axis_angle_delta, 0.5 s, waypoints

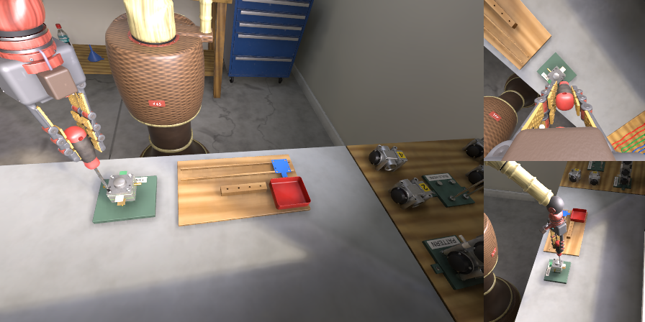R 634 -52 251, 4 -1 -100, 80 -60 4, 31. Camera 952 172 601, -61 17 -77, 12 98 13

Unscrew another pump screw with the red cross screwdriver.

position: -0.1 -0.2 -0.1; rotation: -0.01 0.01 1.00 68.1; gripper: 2.2
